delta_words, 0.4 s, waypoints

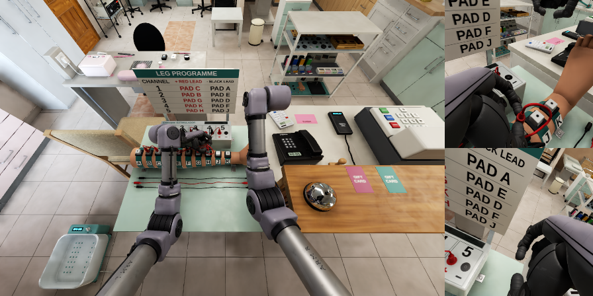R 112 509 450, -21 98 -5, 5 6 100, 9, tips 16 29 108, 22 63 109, 5 43 74, -11 40 66, -27 38 59. L -67 604 342, 53 78 -34, -44 -9 -89, 0, tips 14 -36 108, 22 -56 110, 5 -46 62, -12 -43 56, -28 -41 50. Base. Head 0 60. Camera 1579, 0 87 50, 100 0 0

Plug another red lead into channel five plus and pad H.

R right 0 open 1t500500500i500500500m500500499r500500500l500500500 L down 5 near 2 tipnear 3 tipleft 1 open 1t503490495i499511493m500501501r500500500l500501501 B500500500 E501500
